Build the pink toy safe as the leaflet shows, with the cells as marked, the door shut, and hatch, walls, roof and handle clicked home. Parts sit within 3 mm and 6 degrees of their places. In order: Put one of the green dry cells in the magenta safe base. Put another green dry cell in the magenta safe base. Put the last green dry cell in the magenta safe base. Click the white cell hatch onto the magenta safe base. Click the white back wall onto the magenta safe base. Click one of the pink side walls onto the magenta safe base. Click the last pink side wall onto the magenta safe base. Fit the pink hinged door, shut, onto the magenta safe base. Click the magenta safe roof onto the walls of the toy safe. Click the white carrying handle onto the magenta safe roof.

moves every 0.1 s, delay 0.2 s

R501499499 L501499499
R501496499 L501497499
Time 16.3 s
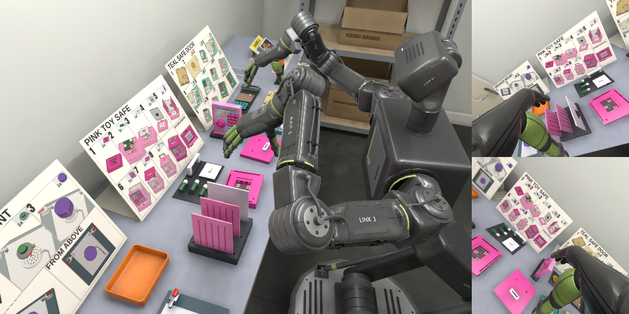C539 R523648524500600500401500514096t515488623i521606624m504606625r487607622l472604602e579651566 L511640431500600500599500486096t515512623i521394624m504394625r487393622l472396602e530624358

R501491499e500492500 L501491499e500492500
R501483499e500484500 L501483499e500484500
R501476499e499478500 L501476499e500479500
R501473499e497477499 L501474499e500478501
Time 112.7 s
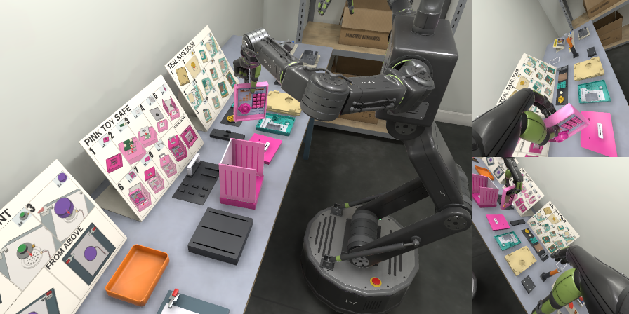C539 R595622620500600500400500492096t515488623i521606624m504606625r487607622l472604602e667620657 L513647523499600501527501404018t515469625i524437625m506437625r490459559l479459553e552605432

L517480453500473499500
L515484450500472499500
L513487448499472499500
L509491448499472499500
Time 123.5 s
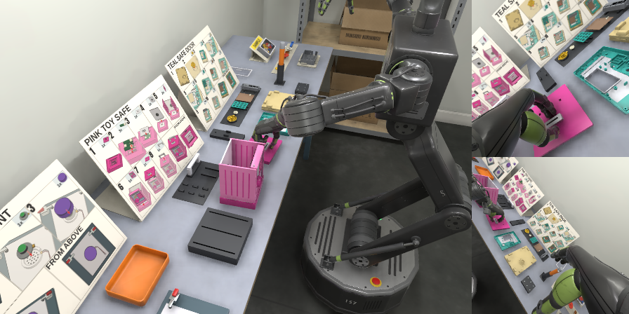C539 R595622621500600500400500492096t515488623i521606624m504606625r487607622l472604602e667620657 L526709525499600500592501460023t515472624i524435625m507434625r490460566l479461560e543626446

Lr500500501
Lt500496500i500505500m500505500
L501500498
L501499498t500495500i500506500m500506500
Lt500496500i499507500m500506500
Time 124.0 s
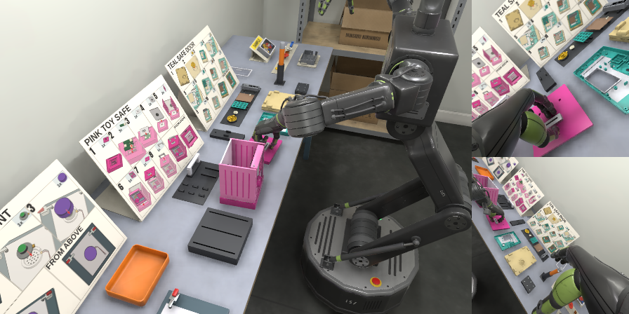C539 R595622621500600500400500492096t515488623i521606624m504606625r487607622l472604602e667620657 L526709525499600500592501460020t515471624i524436626m507436626r490460566l479461559e543627446

Lt500496500i499507500m500506500
Lt500499500i500502499m500501499
Lt501494498i499502498m499502498r500500498l500500499
Lt501492497i499502498r500500497l501500497
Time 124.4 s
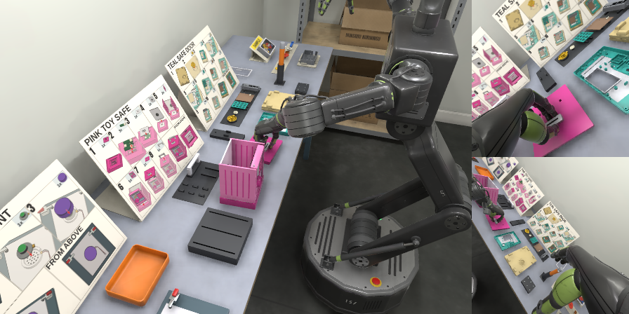C539 R595622621500600500400500492096t515488623i521606624m504606625r487607622l472604602e667620657 L526708525499600500592501460011t515468625i524442626m507442626r490460566l479461559e543627445

Lt501492498i499504499m500504499
L500498499m500504499r500500497l501500497
L500493499t500494499r499500497
L500487499l500499498
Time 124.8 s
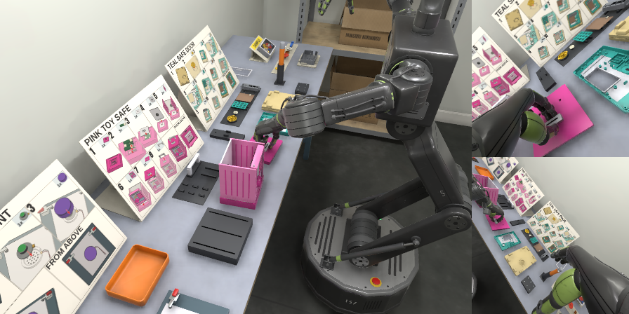C539 R595622621500600500400500492096t515488623i521606624m504606625r487607622l472604602e667620657 L526709525499600500592501460010t515467624i524442626m506442625r491460564l479461557e543627445

L501475499r500500497l500499498
L501464499e503478493
L500453499e505472492
Re501499500 L499448497r500499499l500499499e507469490
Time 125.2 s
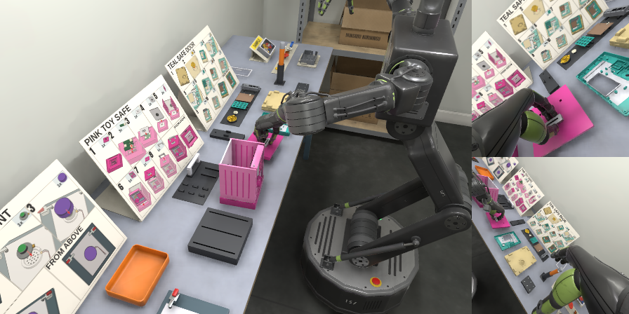C539 R595622621500600500400500492096t515488623i521606624m504606625r487607622l472604602e667620657 L526701525499600500592501460011t515467624i524442626m506442626r490460560l479460554e543624444

L496447490500499500500e512470483
L493449482500498500500e517474476
Re501500500 L490455473500498499500e522483470
L487458468500497500500e524488467
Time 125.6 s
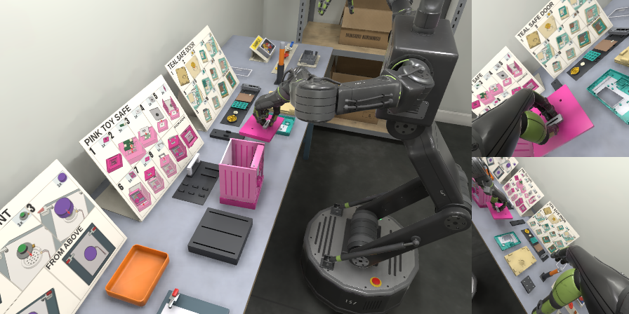C539 R595622621500600500400500492096t515488623i521606624m504606625r487607622l472604602e667620657 L525679522499600500592501461010t515467624i524442626m506442626r490459559l479459553e547611439

L485464462500497500500
L484469459500496500500
L482474456500496500500
L481478454499496500500
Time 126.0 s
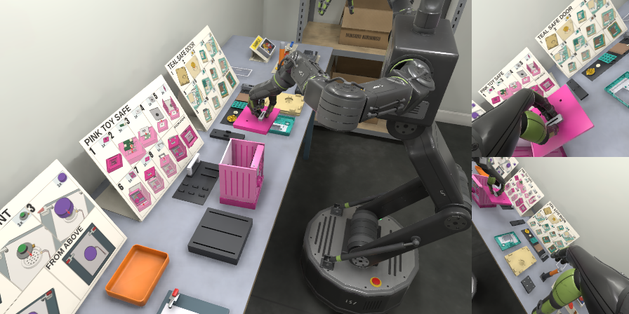C539 R595622620500600500400500492096t515488623i521606624m504606625r487607622l472604602e667620657 L519663507500600501594501465010t515467624i524442626m506442626r490459559l479459553e558606425

L481483452499496500500
L481489451500496500500
L480496451500495500500
L481505454500495500500
